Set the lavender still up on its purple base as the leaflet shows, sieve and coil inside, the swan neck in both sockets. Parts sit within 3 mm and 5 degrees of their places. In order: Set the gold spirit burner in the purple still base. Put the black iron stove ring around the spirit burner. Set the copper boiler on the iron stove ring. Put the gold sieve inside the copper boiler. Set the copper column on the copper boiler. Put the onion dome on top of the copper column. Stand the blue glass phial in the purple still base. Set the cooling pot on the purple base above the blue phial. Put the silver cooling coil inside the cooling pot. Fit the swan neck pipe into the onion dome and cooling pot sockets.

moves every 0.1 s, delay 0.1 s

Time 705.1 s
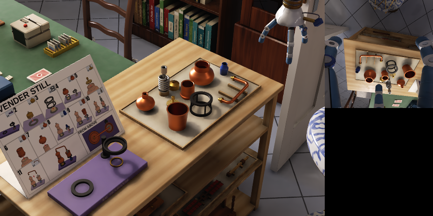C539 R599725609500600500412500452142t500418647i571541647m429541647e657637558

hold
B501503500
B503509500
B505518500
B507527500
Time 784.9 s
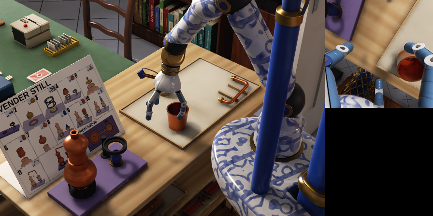C539 R500771583485598488566519573106t500439647i552530647m447531647e544649548

R526504533509487491500
R524507529508488492500e489506502
R517511520506492494500e487508502
R509514512504496496500e489508504
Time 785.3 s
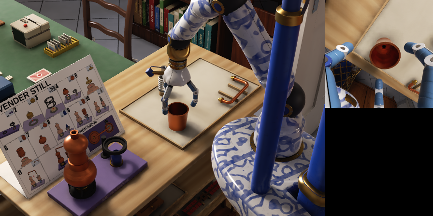C539 R511773597497600498553503585106t500439647i553530647m447531647e541651549

R504510505
R501504501
hold
hold
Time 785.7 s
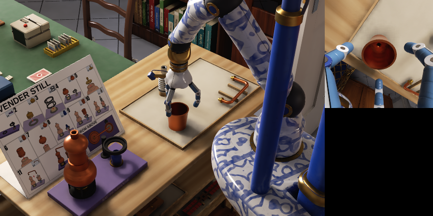C539 R513776599500600500551500586106t500439647i553530647m447531647e538653551

R500508501t500502500i497499500m502499500
R501517501t500508500i493496500m507496500
R500519501t500511500i489494500m510494500
R500516500t500510500i489494500m510494500
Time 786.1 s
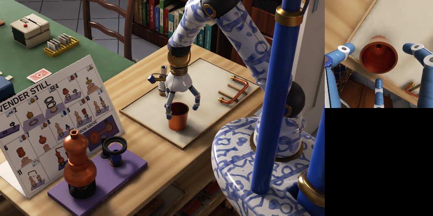C539 R513780599500600500551500586101t500442647i550529647m449529647e536655552

R500510500t500506500i490494500m510494500
R501505500t500504500i490494500m510494500
Rt500504500i490494500m510494500
R500500500t500509500i491495500m510494500
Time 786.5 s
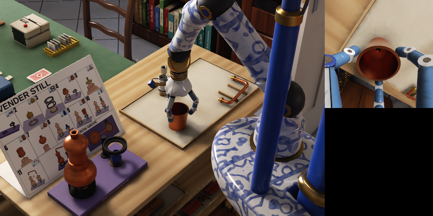C539 R513785599500600500551500586075t500452647i538522647m462522647e534657555

Rt500512500i501501500m500501500
Rt500502499i496498499m505498499
Rt500507498i487492496m513493496
R500498500t500511497i478487493m522486493
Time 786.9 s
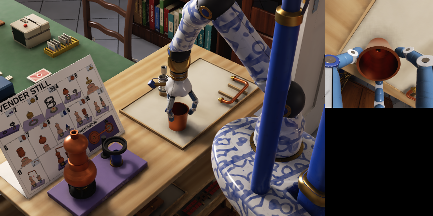C539 R513785599500600500551500586069t500456647i536521647m464522647e534657555

R499490499500499500500t500515496i477488492m522487492
R496480496i478489493m522488493
R486474487500498500500m522489493
R476471478500496500500t500515497
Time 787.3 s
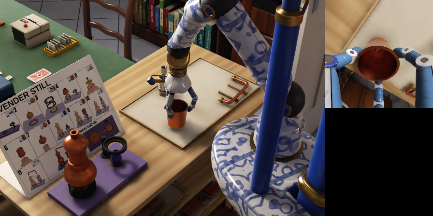C539 R511780598500600500550500586066t500456646i534519646m465520646e536655552

R470472471500495500500
R468474469500495500500
R466476467500494500500
R465477467500494500500
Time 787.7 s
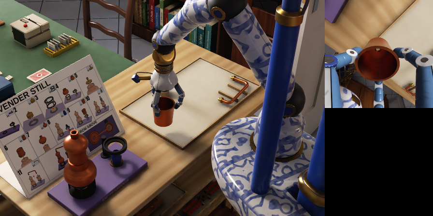C539 R499768585500600501544500590066t500456646i534519646m465520646e539651542

R465478467499494500500
R465479467499494500500
R465480466500494500500
R465481466500494500500e492505483
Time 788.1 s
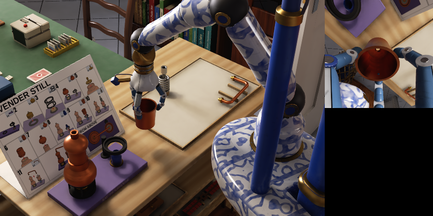C539 R483759571500600500535500594066t500456646i534519646m465520646e540650535

R465483466499494500500
R464488466499494500500
R465497467500494500500
R470507471500495501500i478490493
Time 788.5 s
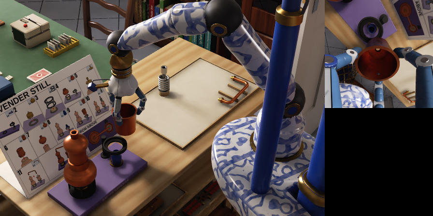C539 R468753556501600500527499596066t500456646i534519646m465520646e536653528

R481515481
R492518493499499501500
R498513499
hold
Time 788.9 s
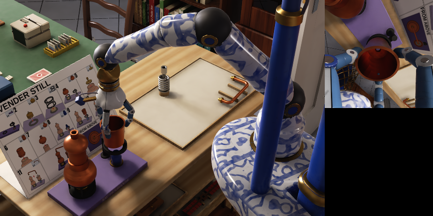C539 R461759550500600500523500597066t500456646i534519646m465520646e529658525

hold
hold
hold
hold
R502502502
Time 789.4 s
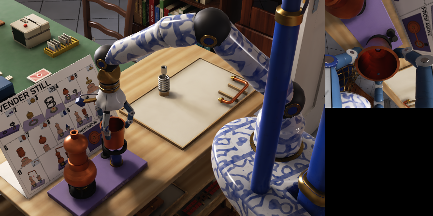C539 R461760550500600500523500597066t500456646i534519646m465520646e529659525

R503505503
R502506503i478490493m522490493
R501506501
R500506500
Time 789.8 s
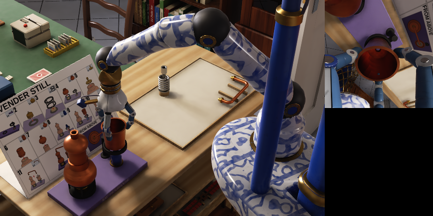C539 R462762551500600500523500597066t500456646i534519646m465520646e528659526

R500505500
hold
R501501500
hold
hold
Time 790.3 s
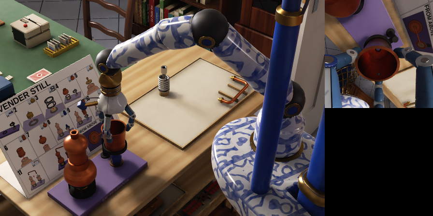C539 R462764551500600500523500597067t500456646i534520646m465520646e528660526

Rt500511498i483493495m517492495
R501502500t500504500i494498499m506497499
Rt500499500i501500500m499500500
R501501500t500499500i501500500m499501500
R500500500t500498500i501501500m499501500
R500497500t500498500i501501500m498501500
R500488500t500494500i506504500m494504500
R502479503i507505500m493504500
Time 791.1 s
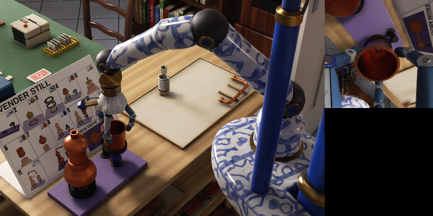C539 R462764551500600500523500597071t500454646i536521646m463521646e528660526

R507477517t500497500i506504500m495503500
R513479532t500501500i503502500
R517487543t500501500
R520494548
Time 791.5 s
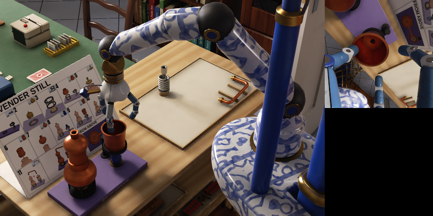C539 R464755557500600500523500597084t500449646i543525646m457525646e532656529

R521499550
R521500550
R521502550
R521502550e498504519
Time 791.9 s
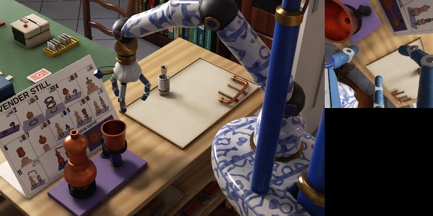C539 R473753578500600499523501597084t500450646i543525646m457525646e534654538

R521503550501500500500
R520503550
R521503551
R521504551
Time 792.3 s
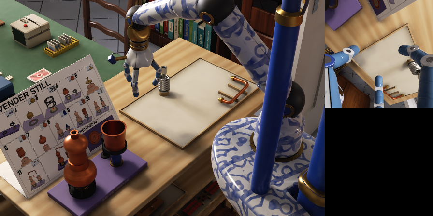C539 R482755600500600500523500597084t500450646i543525646m457525646e533656547

R520504550
R520505549
R521506549
R521506549
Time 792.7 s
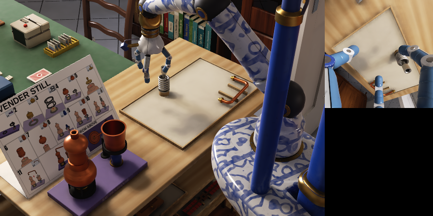C539 R490756619500600499523501597084t500450646i543525646m457525646e532660560

R520508547501500500500
R518511544
R513514531
R508514518
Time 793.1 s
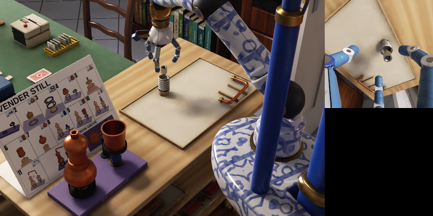C539 R499760641500600500523500597084t500450646i543525646m457525646e532668573

R503509507
hold
hold
hold
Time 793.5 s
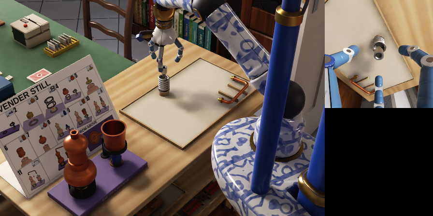C539 R501764646500600500523500597084t500450646i543525646m457525646e532671577

R500505500t500503500i498499500m503499500
R500509501t500509500i493496500m507496500
R500512501t500512500i490494500m510494500
R500512501t500512500i490494500m510494500
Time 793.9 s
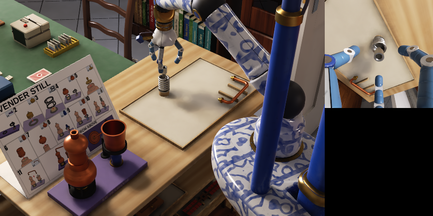C539 R501766646500600500523500597078t500453646i541524647m459524646e532672578

R500511500t500512500i490494500m510494500
R500509500t500512500i490494500m510494500
R500506500t500512500i490494500m510494500
R500503500t500512500i490494500m510494500
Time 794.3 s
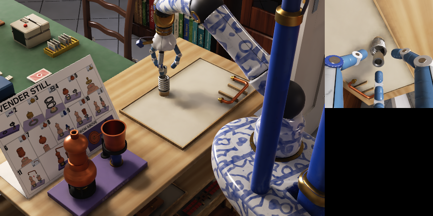C539 R501771646500600500523500597053t500467646i531518647m470517646e531674579

R500501500t500512500i489494500m510494500
Rt500512500i489494500m510494500
Rt500505500i490494500m510495500
Rt500499500i498499500m501500500
